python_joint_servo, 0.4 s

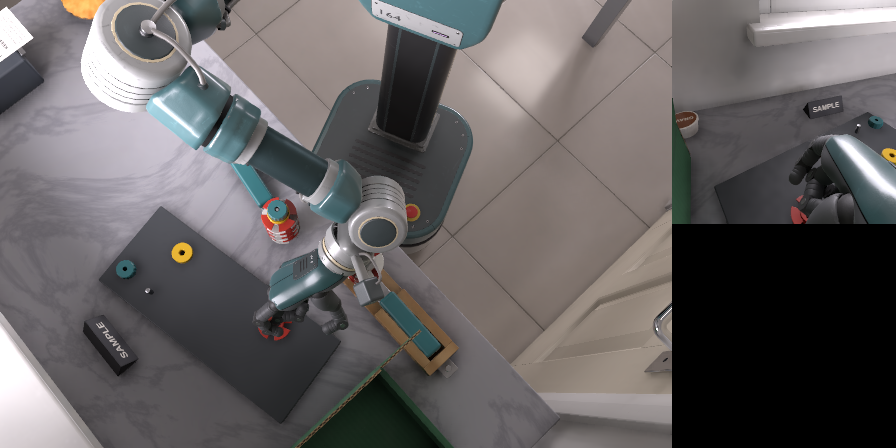R joints 110 10 -116 108 -119 90 -5, 561 42 98, 50 26 -83, 46 -89 -1, 34, tips 15 13 109, 16 80 110, 6 44 74, -9 40 65, -21 39 59. Torso joints 634. Camera 609 119 981, -23 -11 -97, -40 92 -1
arm.servo_j([1.920, 0.180, -2.032, 1.883, -2.079, 1.563, -0.082])
arm.gripper.move(0.034)
arm.move_thumb(0.015, 0.013, 0.109)
arm.move_index(0.016, 0.080, 0.110)
arm.move_middle(0.006, 0.044, 0.074)
arm.move_ring(-0.009, 0.040, 0.065)
arm.move_little(-0.021, 0.039, 0.059)
torso.move(0.634)

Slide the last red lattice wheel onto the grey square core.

arm.servo_j([1.895, 0.299, -2.129, 1.938, -2.106, 1.448, -0.238])
arm.gripper.move(0.035)
arm.move_index(0.015, 0.080, 0.110)
arm.move_middle(0.006, 0.044, 0.073)
arm.move_ring(-0.009, 0.040, 0.066)
torso.move(0.636)
